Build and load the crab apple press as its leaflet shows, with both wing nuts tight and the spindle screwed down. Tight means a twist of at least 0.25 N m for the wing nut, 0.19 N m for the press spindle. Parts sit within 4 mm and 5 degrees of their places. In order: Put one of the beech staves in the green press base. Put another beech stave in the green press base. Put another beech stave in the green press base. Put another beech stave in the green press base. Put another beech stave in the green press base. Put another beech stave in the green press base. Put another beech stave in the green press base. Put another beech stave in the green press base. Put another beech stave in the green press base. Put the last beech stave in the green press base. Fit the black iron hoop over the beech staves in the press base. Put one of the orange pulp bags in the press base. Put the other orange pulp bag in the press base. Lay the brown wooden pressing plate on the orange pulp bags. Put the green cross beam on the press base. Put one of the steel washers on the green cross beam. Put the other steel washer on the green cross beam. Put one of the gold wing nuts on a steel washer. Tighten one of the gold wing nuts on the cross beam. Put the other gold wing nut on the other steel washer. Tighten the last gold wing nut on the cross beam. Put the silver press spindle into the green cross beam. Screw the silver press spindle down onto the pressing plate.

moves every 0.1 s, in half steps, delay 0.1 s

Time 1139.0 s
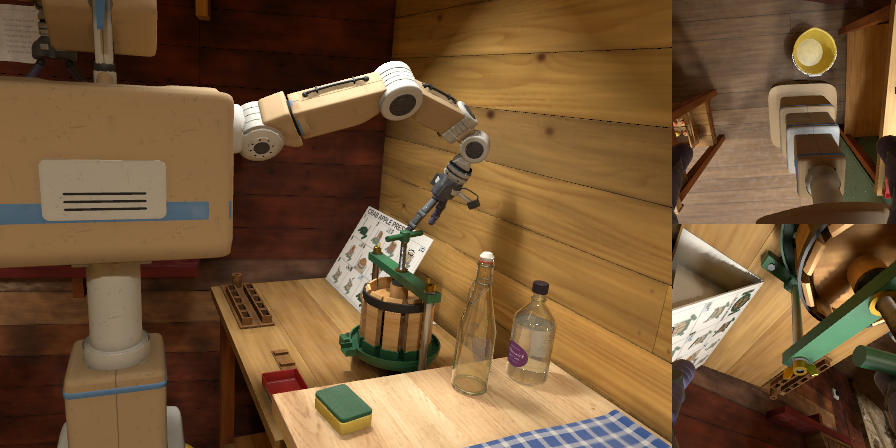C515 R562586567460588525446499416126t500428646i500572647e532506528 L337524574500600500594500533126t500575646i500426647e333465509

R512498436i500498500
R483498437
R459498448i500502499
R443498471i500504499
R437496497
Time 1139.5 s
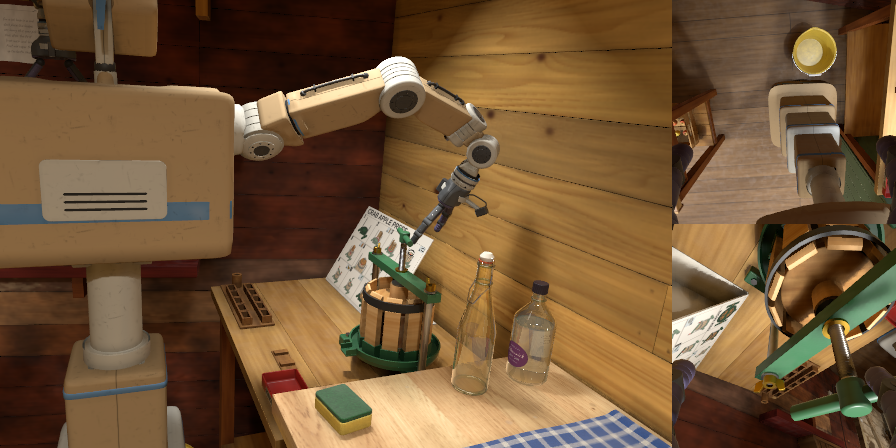C515 R558586554461588526445501416124t500428646i500568648e530502514 L336524573500600500594500533126t500575646i500426647e333466509

R443498523i500504499
R459498546i500503499
R483498556i500502499
R511500558
R535500547i500499500
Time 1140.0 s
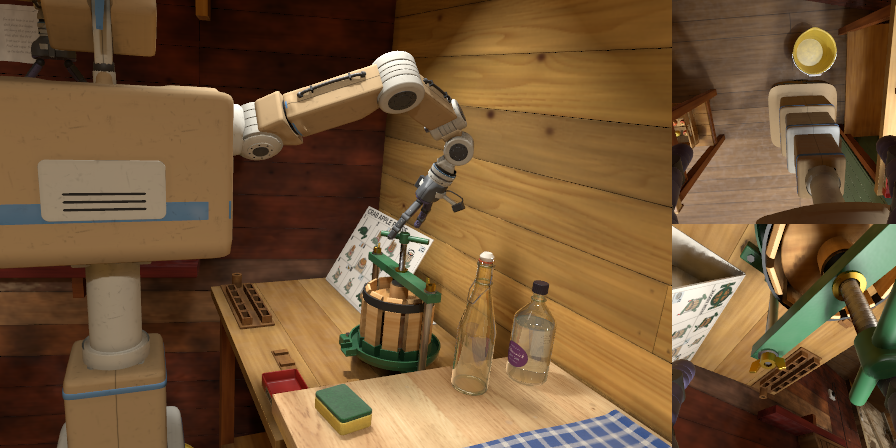C515 R551587566461588525446500416126t500428646i500575645e531502517 L336524573500600500594500533126t500575646i500426647e334466510

R552500525i500497501
R558500499i500496501
R555498471i500496501
R538498449i500496501
R513498438
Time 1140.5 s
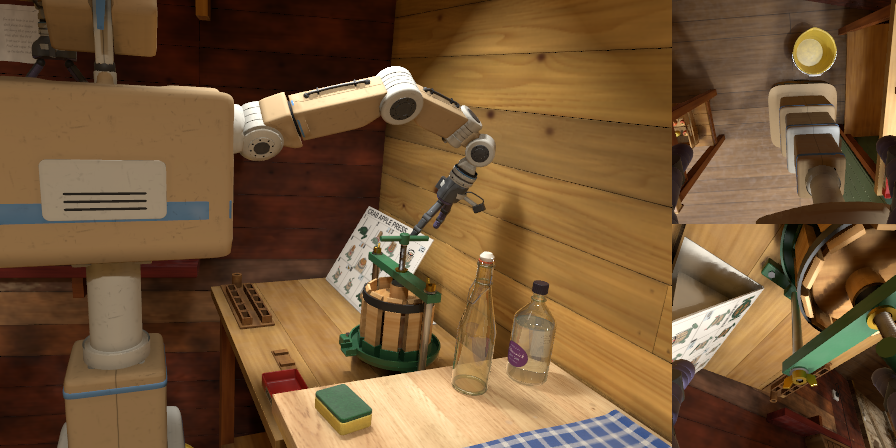C515 R564587564460588525446500416126t500428646i500570647e532508527 L337524573500600500594500533126t500575646i500426647e333465509

R487498436
R461498447i500502500
R444498468
R436498496i500504500e492488450
R442498521i500503499
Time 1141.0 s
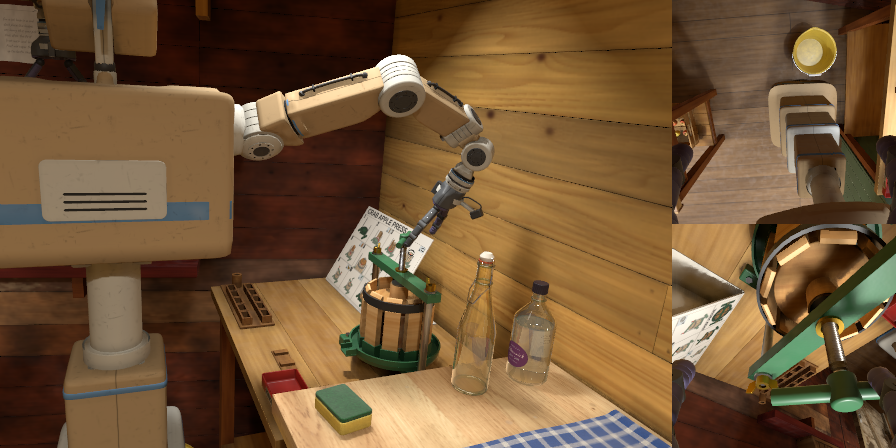C515 R554588554461588526445501416126t500428646i500570647e530502511 L336524573500600500594500533126t500575646i500426647e333466509

R462498543i500502499
R482498544
R493498525
hold
Ri500498501
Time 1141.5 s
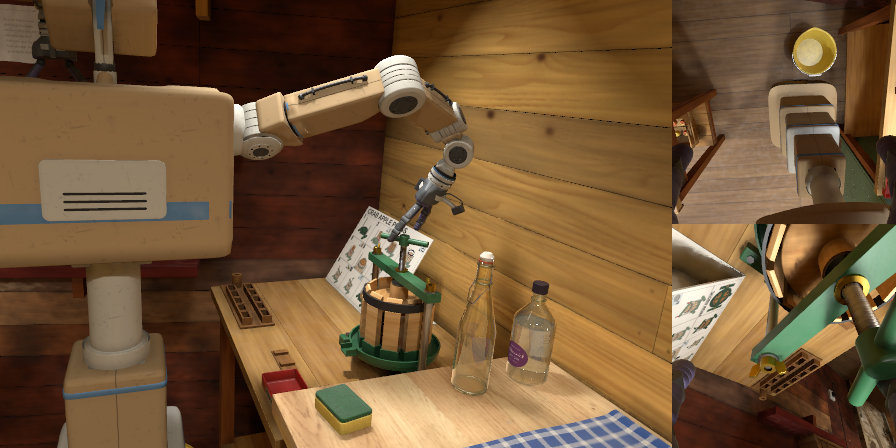C515 R549588562461589525446500416126t500428646i500574646e531503512 L337524574500600500594500533126t500575646i500426647e333466510

hold
R498498497i500498501
hold
R497500499
R498498504
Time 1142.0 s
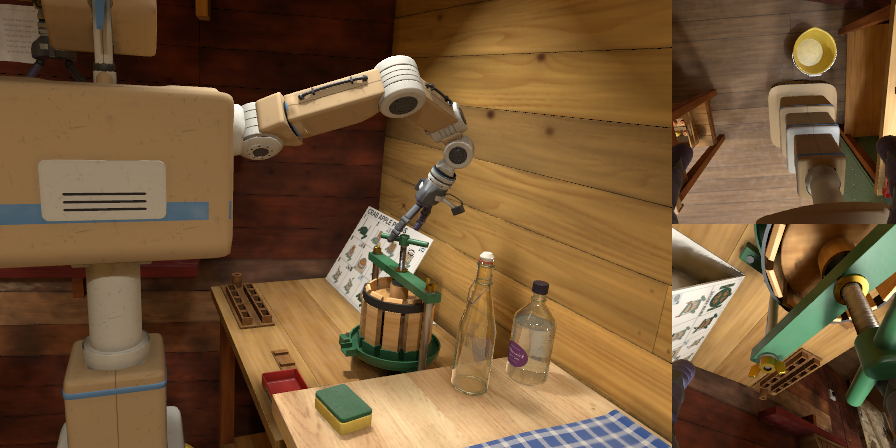C515 R549588562461588525446500416126t500428646i500573646e531503512 L336524573500600500594500533126t500575646i500426647e333466509

R500498507
R501498509i500497501
R500498510
R500496510
R501496509
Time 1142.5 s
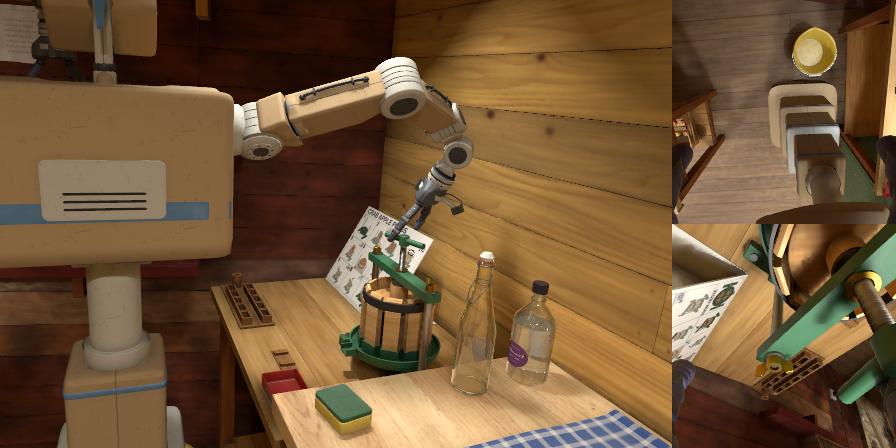C515 R550588565461588525446500416126t500428646i500572646e531504515 L337524573500600500594500533126t500575646i500426647e333466509

R502498506
R503498505i500497501
R506496505
R506496505
R506498505
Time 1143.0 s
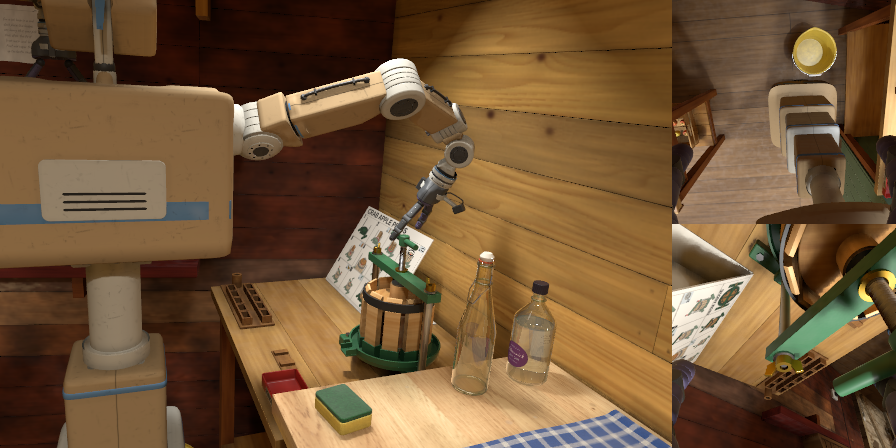C515 R551588568461588525446500416126t500428646i500572647e531504518 L336524573500600500594500533126t500575646i500426647e333466509

R507498507
R507498507i500495501
R508498504
R511498502i500492502
R514496503i500491503
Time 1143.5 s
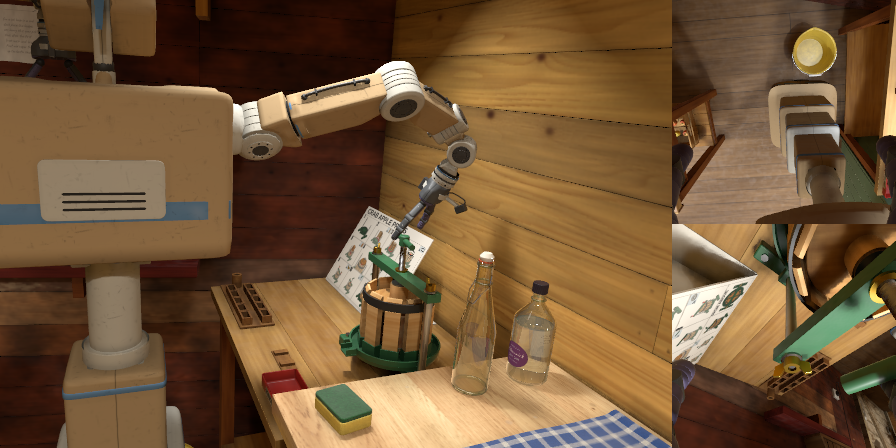C515 R553589569460588525445499416126t500428646i500576644e532505522 L336524573500600500594500533126t500575646i500426647e334466509

R514496503i500490504
R516498501i500488504
R517498500i500487505
R516498499i500485505
R518498497i500483506
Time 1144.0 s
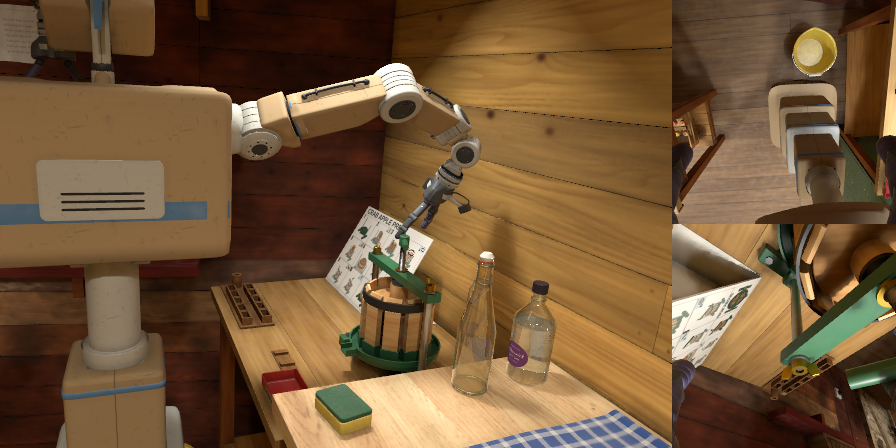C515 R555589570460588526444499417126t500428646i500578644e532507525 L336524573500600500594500533126t500575646i500426647e334466510

R518498495i500482506
R501498497500500500500i500480506
R499498498501496497500i500479507
Ri500481506
hold
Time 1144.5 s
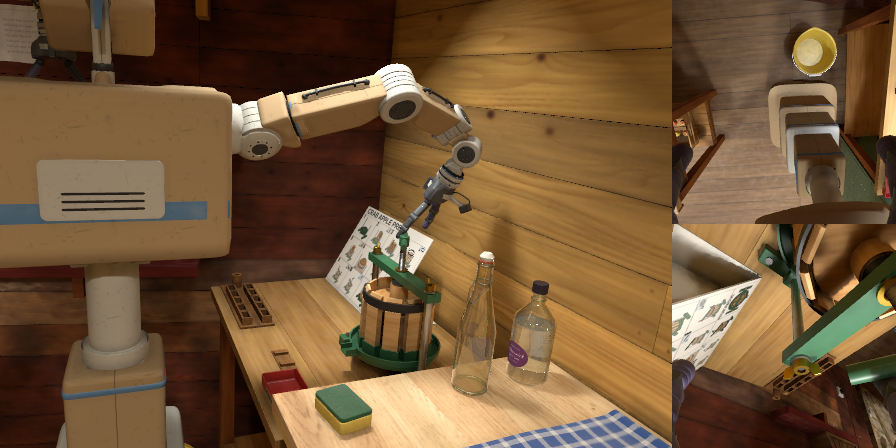C515 R555588571460588525443498418126t500428646i500572646e532506525 L337524573500600500594500533126t500575646i500426647e334466509

Ri500483504
hold
R506498498503496498500
R506484498503494498500
R504464499i500485504
R493442507502496496500
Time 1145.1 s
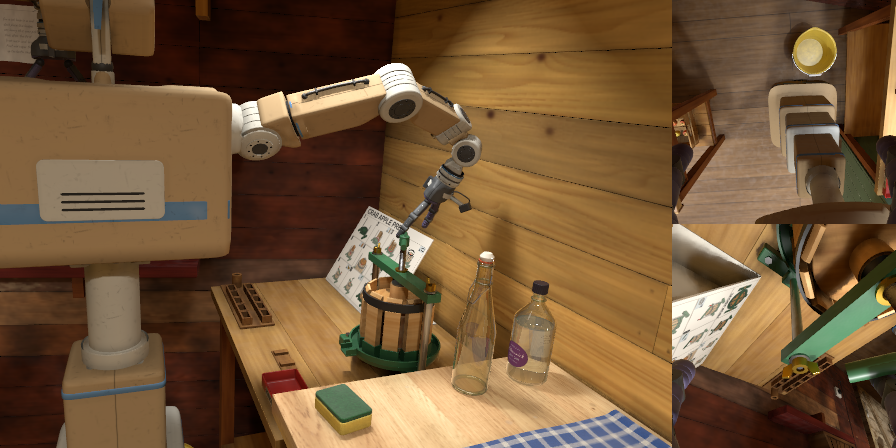C515 R556586571460588525445499417122t500428646i500567648e531504526 L336524573500600500594500533126t500575646i500426647e334466510

R473426521i500493502
R445440543i500508498
R421470565i500513497
R413488578i500512497
R415494581i500507498
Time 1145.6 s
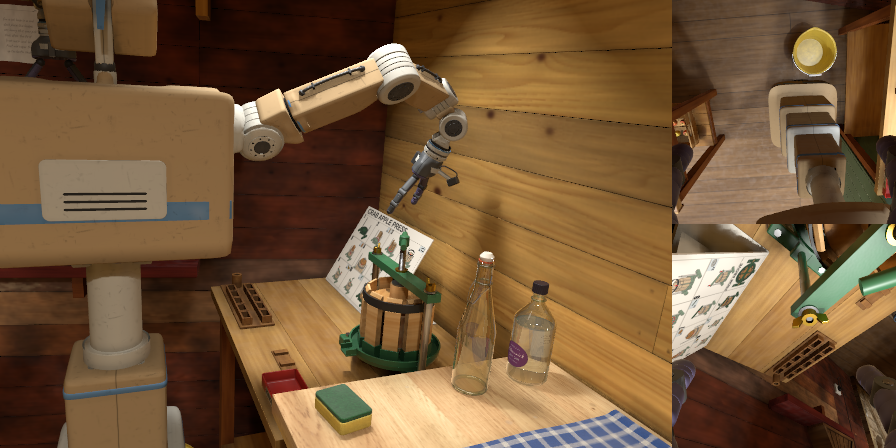C515 R543574583461589525446500416122t500428646i500566648e528497525 L336524573500600500594500533126t500575646i500426647e333466509

R418496579
R424498572
R445510548
R470524523
R487520506
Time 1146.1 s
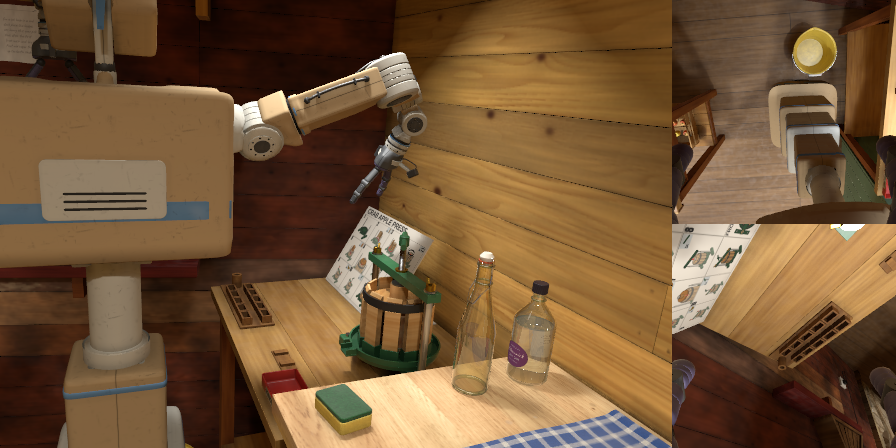C515 R525576601461589525446500416126t500428646i500571647e530502531 L336524573500600500594500533126t500575646i500426647e333465509

hold
R498500497
hold
hold
hold
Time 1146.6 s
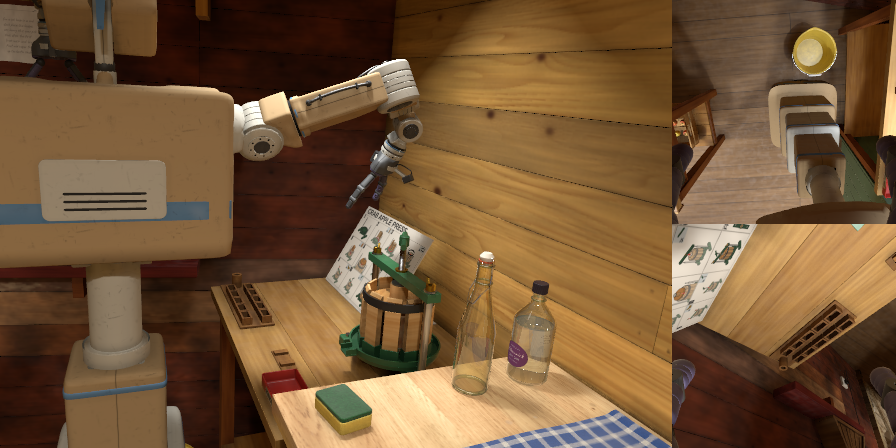C515 R525578602461589525446500416126t500428646i500571647e530503531 L336524573500600500594500533126t500575646i500426647e333465509

hold
hold
hold
hold
R498496497
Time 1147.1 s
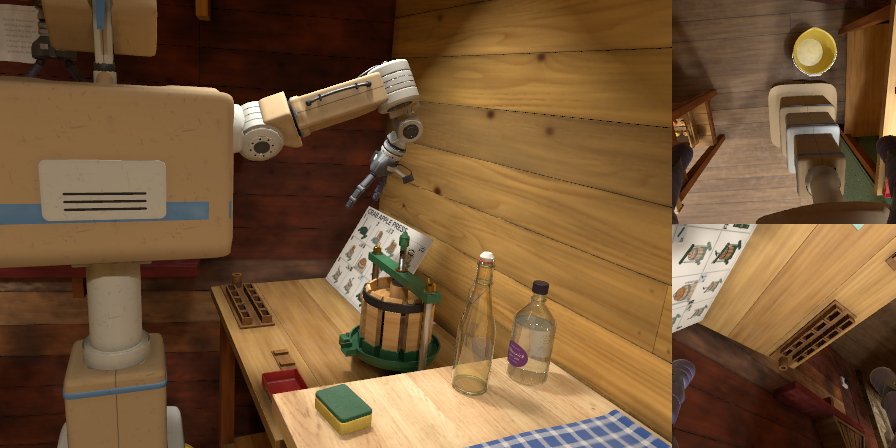C515 R525579602461589525446500416126t500428646i500571647e530503531 L337524573500600500594500533126t500575646i500426647e333465509

hold
hold
hold
hold
hold
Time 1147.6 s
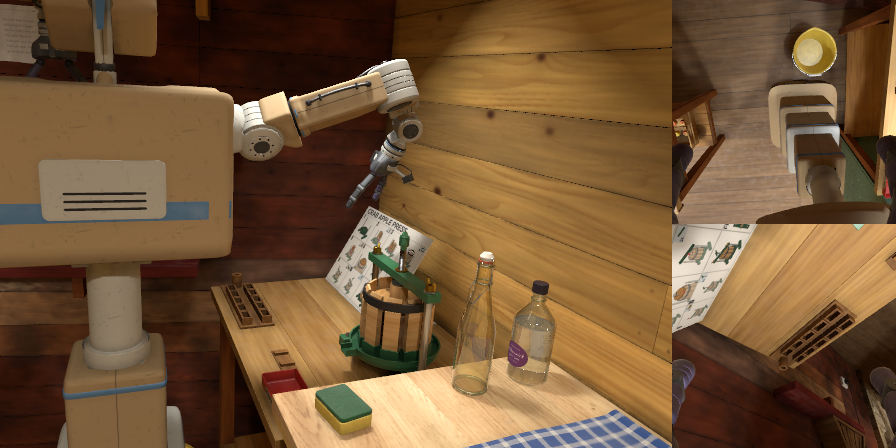C515 R525578602461589525446500416126t500428646i500571647e530503531 L336524573500600500594500533126t500575646i500426647e333465509

done
